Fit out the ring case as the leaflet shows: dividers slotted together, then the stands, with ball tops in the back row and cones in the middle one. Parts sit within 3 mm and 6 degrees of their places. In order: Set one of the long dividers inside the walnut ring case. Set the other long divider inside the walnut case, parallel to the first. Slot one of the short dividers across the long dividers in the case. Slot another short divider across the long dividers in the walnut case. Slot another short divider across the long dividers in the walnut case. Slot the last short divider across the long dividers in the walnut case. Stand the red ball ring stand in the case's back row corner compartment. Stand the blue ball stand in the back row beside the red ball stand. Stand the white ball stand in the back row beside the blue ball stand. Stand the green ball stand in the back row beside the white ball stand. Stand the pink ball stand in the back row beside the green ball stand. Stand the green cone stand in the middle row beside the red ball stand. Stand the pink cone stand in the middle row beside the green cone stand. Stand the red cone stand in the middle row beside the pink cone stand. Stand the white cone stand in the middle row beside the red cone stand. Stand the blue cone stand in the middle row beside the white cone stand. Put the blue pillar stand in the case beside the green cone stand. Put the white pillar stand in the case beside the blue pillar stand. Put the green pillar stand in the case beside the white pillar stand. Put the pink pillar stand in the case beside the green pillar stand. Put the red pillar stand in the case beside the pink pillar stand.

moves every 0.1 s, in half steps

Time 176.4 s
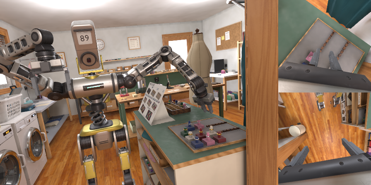C510 R410517415500600500597500523110e344477439 L597584487537590525555501416030e546489520

L523500394501528496500
L523498394499526496500
L511498392498526498500
L491500393500528498500
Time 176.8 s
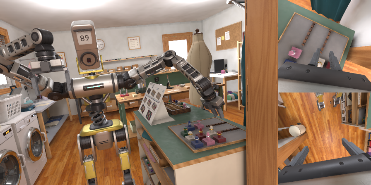C510 R410517415500600500597500523110e344477439 L601584463542589517537500407030e550497508

L463500405498524498500
L433500426498520498500
L413502450498516500500
L404506466500510500500
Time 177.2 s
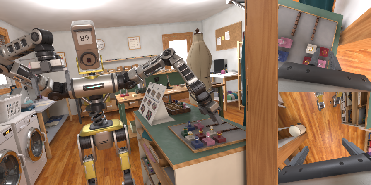C510 R410517415500600500597500523110e344477439 L588584447546588510522500402030e546494498

L422516479500506500500
L455530491
L480528497
L494514499
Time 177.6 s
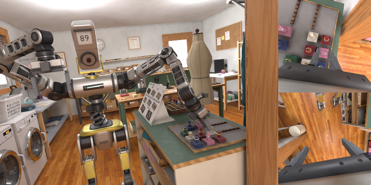C510 R410517415500600500597500523110e344478439 L577589444546588509519500402030e544493492

hold
hold
hold
hold
L500514498
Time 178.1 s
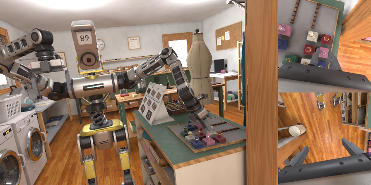C510 R410517415500600500597500523110e344478439 L576590444546588509519500402030e544493492

L500528498
L500540498
L500544500
L500536500
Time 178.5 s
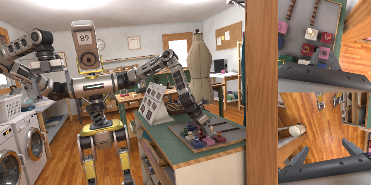C510 R410517415500600500597500523110e344478439 L576598444546588509520500402030e544497488

L500522498
hold
L498502500
hold
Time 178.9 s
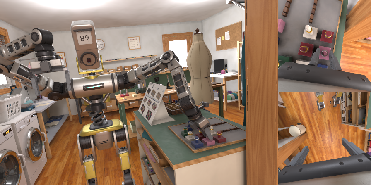C510 R410517415500600500597500523110e344478439 L576601444546588509520500402030e544499487

hold
L500500500500498500470
hold
L500500500500500500500
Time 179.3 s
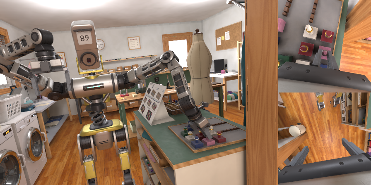C510 R410517415500600500597500523110e344478439 L576601444546588509520500402019e544499487

hold
L500496500
L500478502
L502454502
L508428501
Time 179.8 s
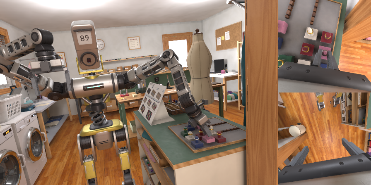C510 R410517415500600500597500523110e344478439 L576595444546588509520500402019e544496489

L518412503
L545424511500496500500
L574446520500492500500
L590472531500488500500
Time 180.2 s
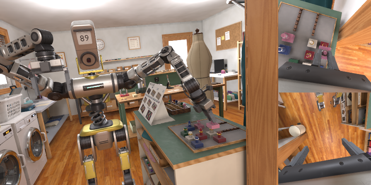C510 R410517415500600500597500523110e344478439 L586579446545589510523500403019e545491499

L590490543500484498500
L568498566500478498500
L542500590500474498500
L514498602500470498500
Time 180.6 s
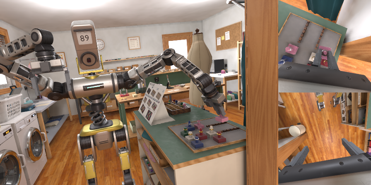C510 R410517415500600500597500523110e344478439 L601578460544588517538499408019e548494507

L493500606502470500500
L481500606502470500500e489476559
L475500605500470500500e480464549
L473498605502470500500
